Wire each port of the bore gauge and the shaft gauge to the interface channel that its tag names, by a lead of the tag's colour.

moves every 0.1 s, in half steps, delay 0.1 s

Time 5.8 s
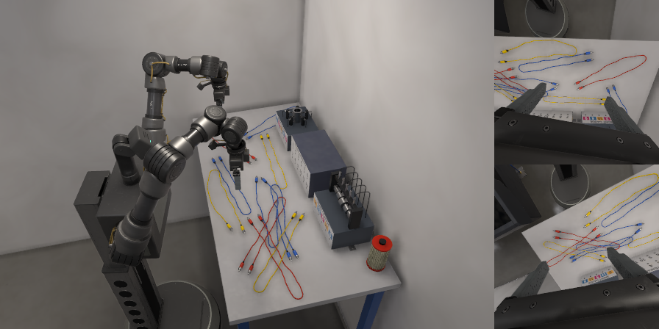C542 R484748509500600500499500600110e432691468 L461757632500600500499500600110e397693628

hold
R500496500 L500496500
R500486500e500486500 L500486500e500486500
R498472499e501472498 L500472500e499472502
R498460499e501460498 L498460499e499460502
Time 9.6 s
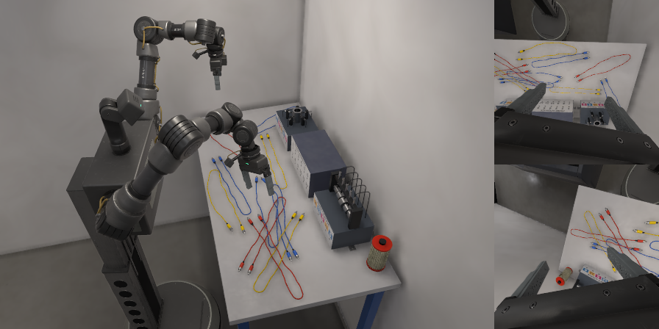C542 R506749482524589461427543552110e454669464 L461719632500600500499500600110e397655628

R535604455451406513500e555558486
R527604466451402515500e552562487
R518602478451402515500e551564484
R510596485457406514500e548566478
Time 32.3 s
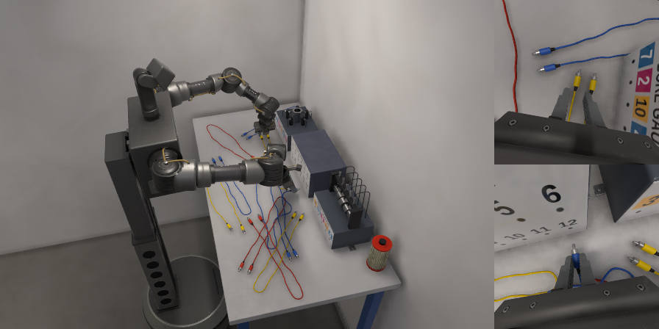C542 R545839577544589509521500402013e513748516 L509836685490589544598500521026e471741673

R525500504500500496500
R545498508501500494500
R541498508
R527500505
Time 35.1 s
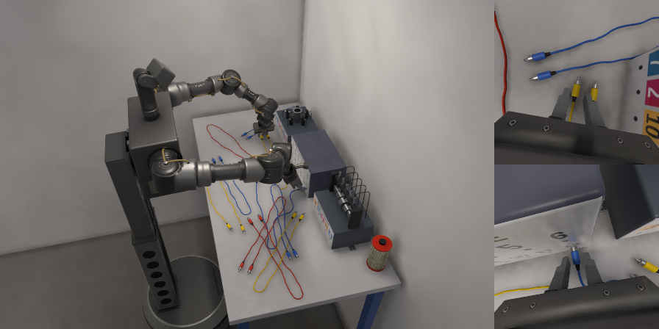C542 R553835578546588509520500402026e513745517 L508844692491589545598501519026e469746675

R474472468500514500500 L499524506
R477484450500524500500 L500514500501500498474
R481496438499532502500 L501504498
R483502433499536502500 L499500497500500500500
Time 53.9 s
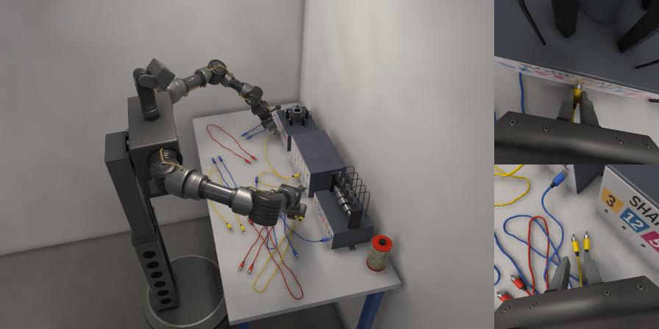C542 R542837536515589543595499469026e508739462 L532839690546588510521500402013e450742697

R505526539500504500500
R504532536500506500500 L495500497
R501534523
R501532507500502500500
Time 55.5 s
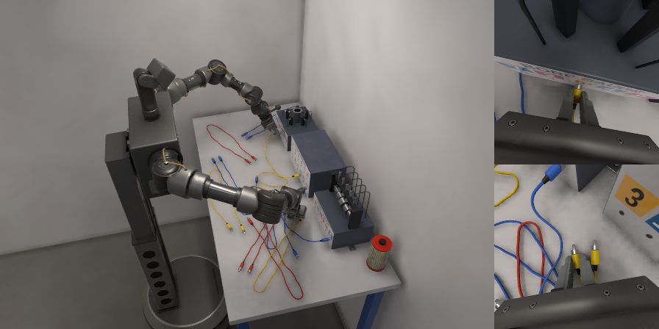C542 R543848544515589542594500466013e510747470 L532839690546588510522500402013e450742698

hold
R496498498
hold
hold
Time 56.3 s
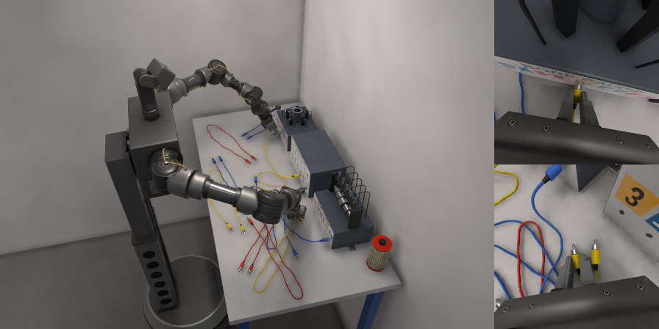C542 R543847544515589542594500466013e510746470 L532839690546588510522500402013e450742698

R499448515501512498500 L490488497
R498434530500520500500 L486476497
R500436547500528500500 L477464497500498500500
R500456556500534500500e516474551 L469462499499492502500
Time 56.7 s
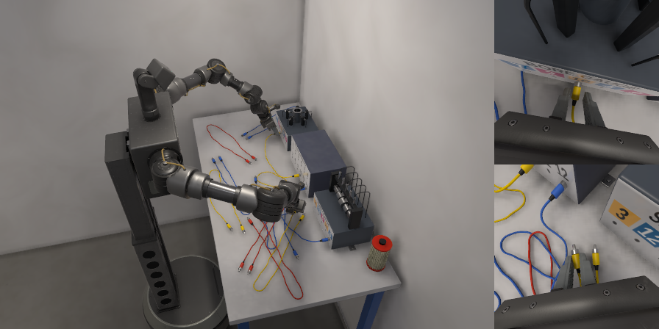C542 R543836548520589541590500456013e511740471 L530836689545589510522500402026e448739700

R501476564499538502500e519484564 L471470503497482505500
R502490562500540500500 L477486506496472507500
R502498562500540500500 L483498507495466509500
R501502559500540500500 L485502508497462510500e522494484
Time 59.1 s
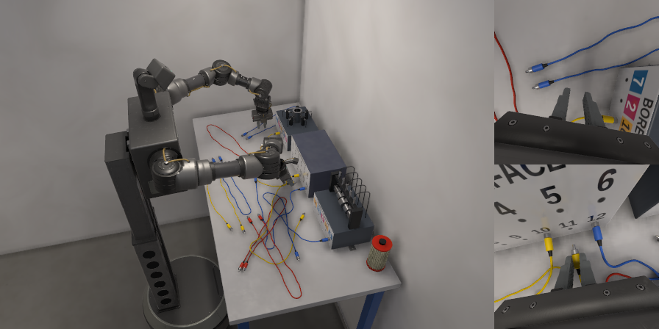C542 R543839588545589510521500402013e510749526 L508833698495597523597500524026e458739690

L486500506500460500500e509490491
L486500506498460499500e504496497
L486502506498460499500e503502499
L485502508500460500500e505496496
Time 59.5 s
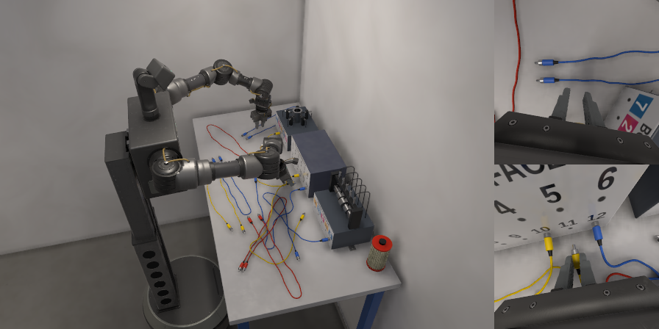C542 R543839588545589510521500402013e510749526 L505834699489597520588500548026e459738689

L484502505499460502500
L486500506500460500500
L487500504498460499500
L486502506498460499500e501500503
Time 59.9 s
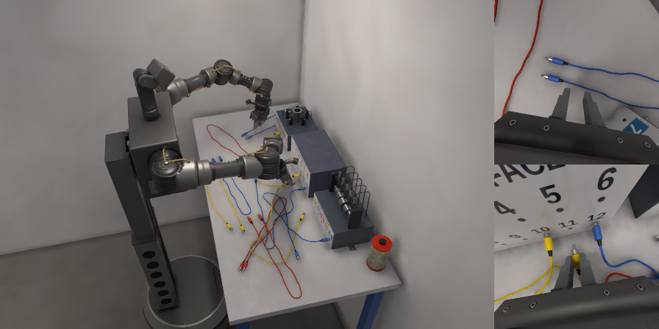C542 R543839588545589510521500402013e510749526 L502834701483597515567500574026e459739689

L486502506500460500500e498498499
L487500504500460500500e495502502
L485502503500460500500
L487502504500460500500
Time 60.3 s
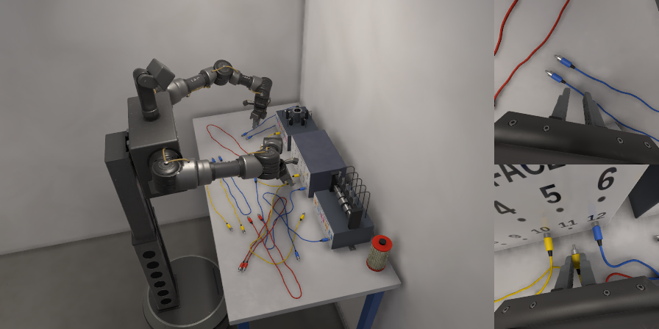C542 R543839588545589510521500402013e510749526 L499834702480598509543500590026e459739690

L486502506499460502500e500500500
L486500506500460504500
L487500504502462505500
L487502502501460507500e508508489
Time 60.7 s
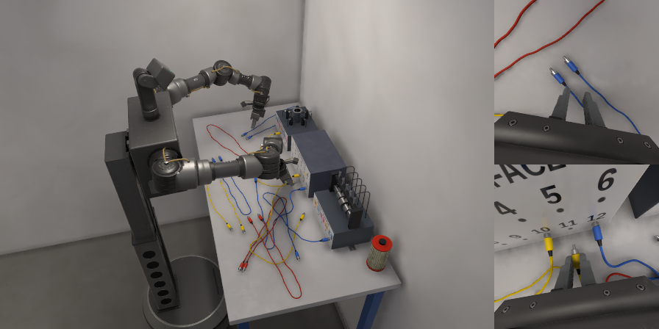C542 R543839588545589510521500402013e510749526 L496835703476597503515500599026e459740689

Re500498504 L487502504499460506500e513506489
L486500506499460506500
L487500504499460506500
L482506504499462506500e509514491
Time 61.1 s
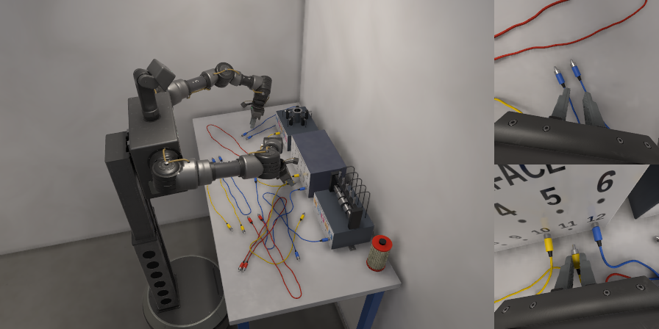C542 R543839588545589510521500402013e510749527 L493835704472596495486501599026e461743686

L487502504499462506500e505504494
L487504502499460506500e505512494
L487506502497460505500e503516495
L489504503497464505500e502512496
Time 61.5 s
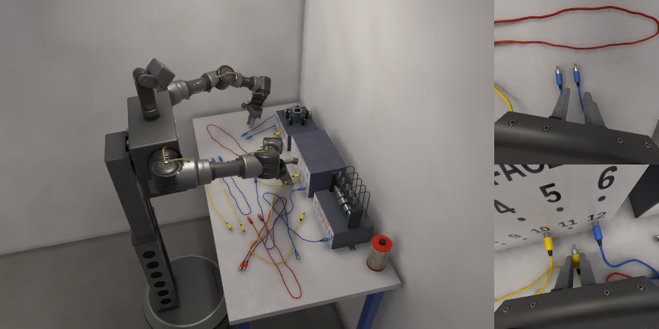C542 R543839588545589510521500402013e510749527 L490836705470595488462500592026e462744685

L491504504497472505500e502508496
L493504501498480504500
hold
L498500499500496500500
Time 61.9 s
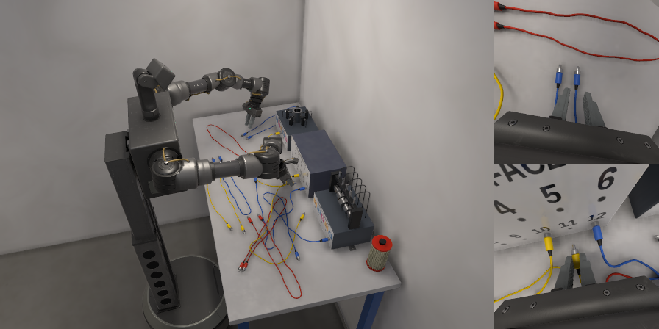C542 R543839588545589510521500402013e510749526 L489837706471593479442500582026e462746685

hold
hold
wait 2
R502502501
hold
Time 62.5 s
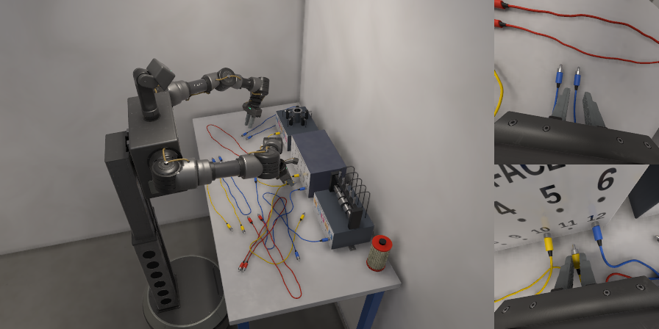C542 R543839588545589510521500402013e510749527 L489837706471593479441500581026e462746685

hold
hold
R522498505
R545498508499500497500
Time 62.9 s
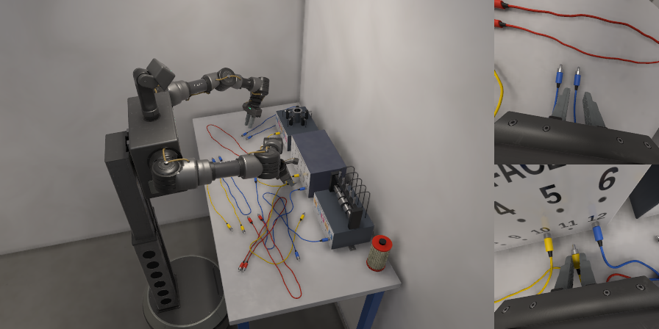C542 R544839588545589510521500402013e510749527 L489837706471593479441500581026e462746685

R541498508
R527500505
R522500505501500498500
R522498505
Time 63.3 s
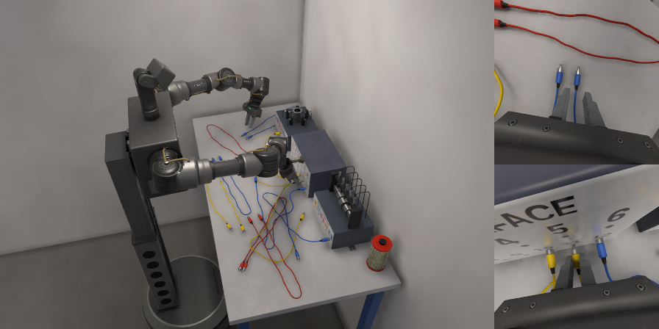C542 R551839590545589509521499402013e509749530 L489837706471593479441500581026e462746685

R521498504502502496500 L500500500
R519498503
hold
hold
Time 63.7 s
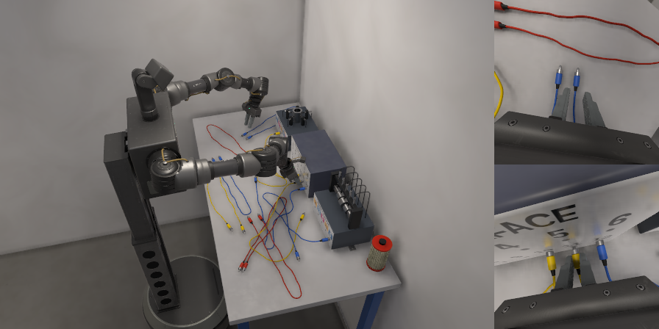C542 R552839590545589509521500402013e509750530 L488836706471593479442500581026e462746685

R530498507501500498500
R541498508
R545502510503500490500
R547504509506502480500
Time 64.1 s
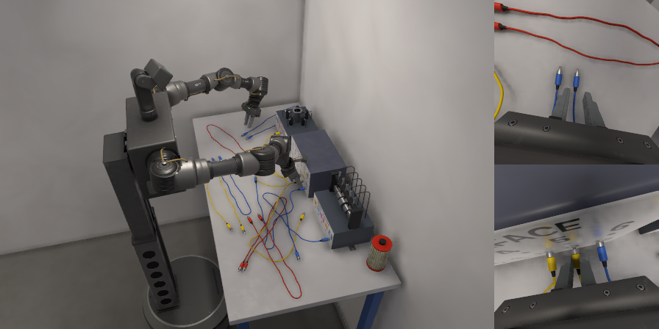C542 R553839590544590509521499402013e508750532 L487836705472594479442500581026e462746685

R541502508505502487500
R535500507504500497500
R519498503502500501500
R500498500502500501500
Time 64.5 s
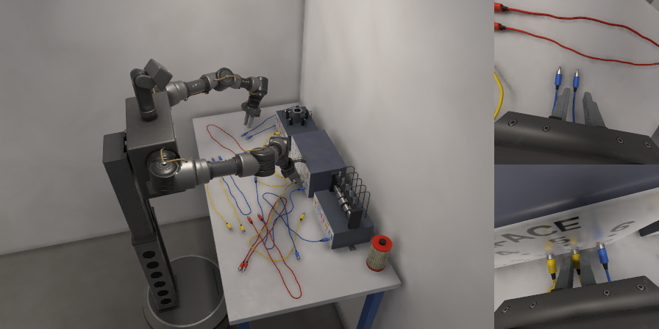C542 R553839590545589509521500402013e509750531 L488836705472594479441500581026e462746685

R496498498
R496498500500500500500
hold
hold
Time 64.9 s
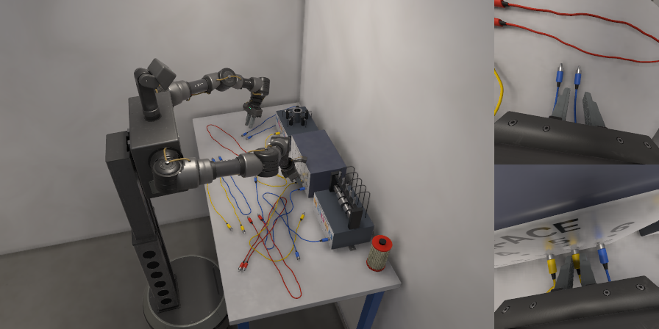C542 R553839590545589509521500402013e509750530 L489837706471593479441500581026e462746685

R498498499500500500513 L491508495500498500500
R496496500 L482518486500494500500
R492488498 L473530479500488500500
R488476498 L469536477500486500500
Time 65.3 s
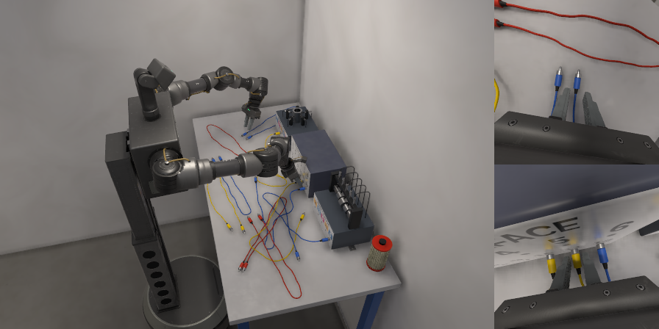C542 R553838590545589509521500402026e509749530 L486840703472593478438500578026e457747690

R480466490500498500500 L477536483500490500500
R475462478500492500500 L489530490
R482474457500482500500 L498524495500498500500
R489490438499472502500 L500516496500498500474
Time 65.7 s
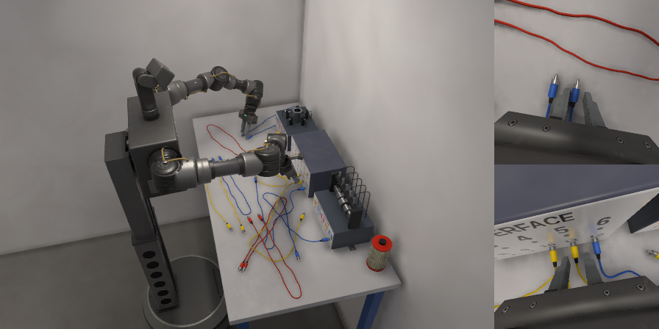C542 R548831586545589512527500404026e512744522 L482847701473593476434500575026e453750693

R497500424499466502500
R500504419502462501500e513480389 L500498500
R500506419502460501500e506486386 L499488502500502500500
R500506419500460500500 L499478502500504500500
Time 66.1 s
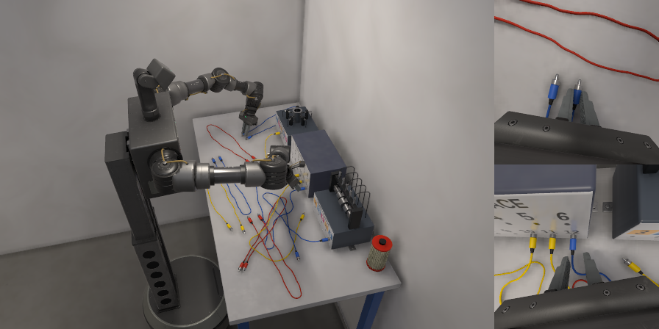C542 R548832570540589523551500414026e515740499 L483847701473593476434500575013e453751693

R500508419499460502500 L501466503500512500500
R501508417499460502500 L504456502500522500500
R502506418500460500500 L508452502500532500500
R501508417502460501500 L507454504500538500500
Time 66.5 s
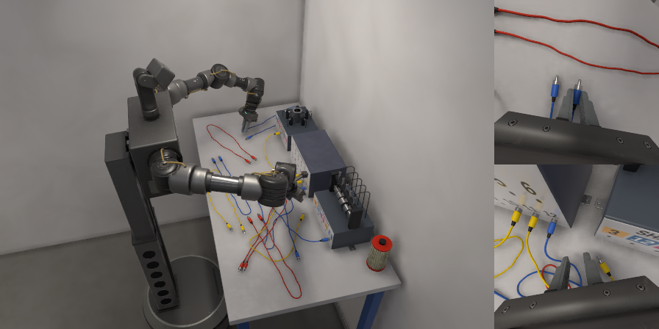C542 R548834553531589533574499432026e513740478 L483839702470593480446500584013e454744693

R501508420502462501500 L507456504500538500500
R500512423500464500500 L508458506502538501500
R499510441500470500500 L508464506502540501500e515460483
R501510460500480500500 L507472508500540500500
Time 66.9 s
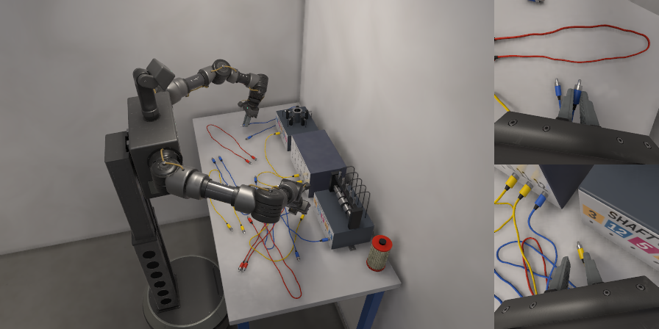C542 R548836537521589540588500453026e508740463 L485830703466593490472500596013e458737691

R501504480500490500500 L508480506500540500500
L510486507500540500500
L510488507500540500500
L510488507500540500500
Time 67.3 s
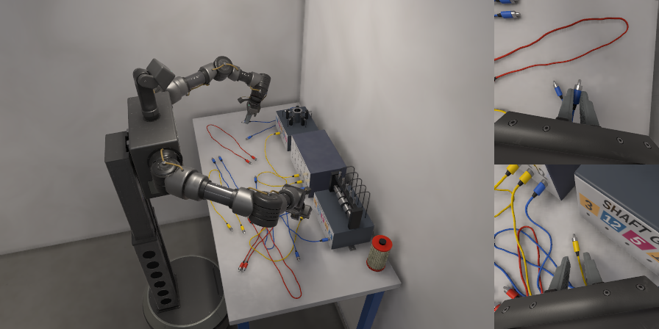C542 R548836535520589541590500457026e507740461 L487827704464593500501500600013e460732688

L511490506500540500500
L511492506500540500500
L511494506500540500500
L511498506500540500500
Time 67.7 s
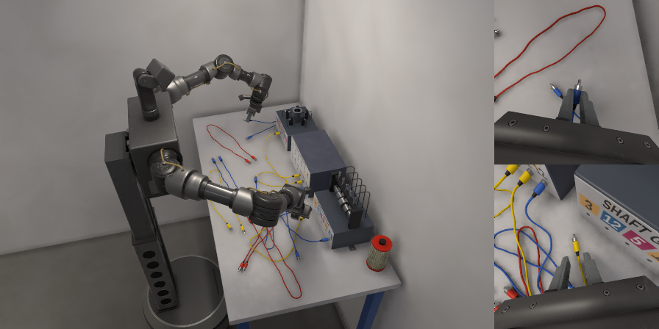C542 R548836535520589541590500457026e508740461 L489825705466593510529500596013e461729687

L511502506500540500500
L511500506500540500500
L512498506500540500500
L511498506501538498500
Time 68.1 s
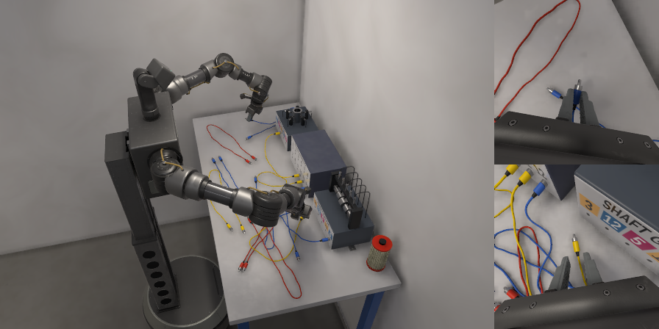C542 R548836535520589541590500457026e508740461 L492825707470593520556500583013e461727686

L511500506501538498500e495494506
L511500506500540500500e493504510
L512500506500540500500e489500512
L512500506500540500500e490496511
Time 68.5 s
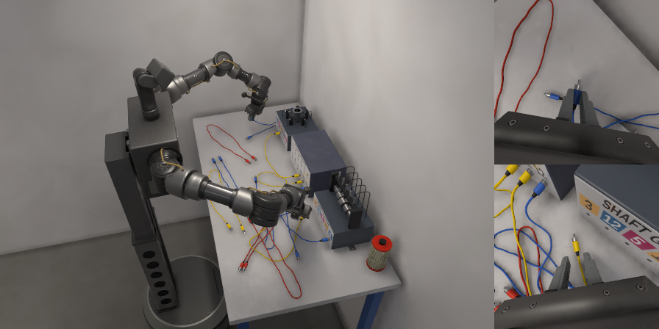C542 R548836535520589541590500457026e508740462 L494825708476593527575500566013e460726687

Re503494504 L513500505500540500500e489500512
L512500502500540500500e489500512
L512500504500540500500e485500517
L512502504501540498500e484504519
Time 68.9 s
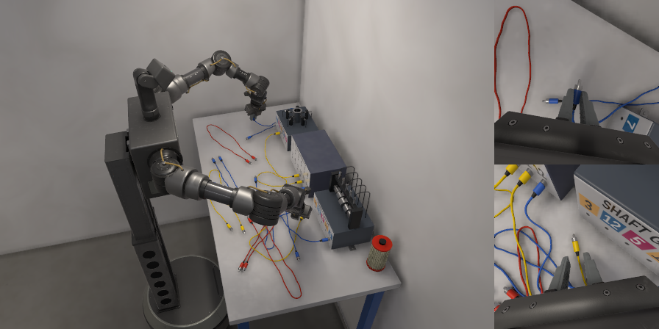C542 R548836535520589541590500457026e508739462 L496825709484593532591500542013e458726690

L512502504501540498500e480506521
L514504503500538500500e481510519
L514502503500538500500e481510519
R500500500 L512504502500540500500e476516524
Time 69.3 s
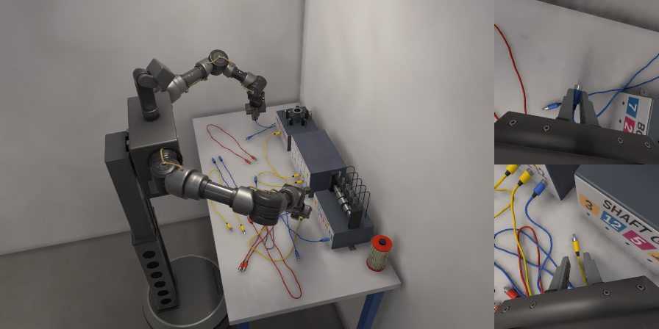C542 R548836535520589541590500457026e508739462 L499826709495593536599500515013e454727694

L512506502500542500500
L512508504500540500500e478514520
L512508502500540500500e479512518
L512510502500538500500e477508517
